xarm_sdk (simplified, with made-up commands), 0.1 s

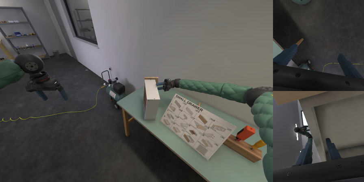R 837 -185 301, -25 97 -1, 6 0 -100, 40. L 561 469 422, 0 0 -100, 0 100 0, 110. Base. Camera 150 1 802, 78 0 -62, 0 -100 0
right.set_servo_cartesian([836.8, -184.9, 300.8, -90.8, -3.4, 14.6])
right.set_gripper_position(308)
left.set_servo_cartesian([561.0, 469.0, 422.0, -179.7, 0.2, 179.8])
left.set_gripper_position(848)
base.move(0.0, 0.0, 0.0)

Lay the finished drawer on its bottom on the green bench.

right.set_servo_cartesian([829.2, -165.4, 300.5, -90.8, -3.4, 14.4])
left.set_servo_cartesian([560.9, 469.1, 422.0, -179.7, 0.2, 179.9])
left.set_gripper_position(850)
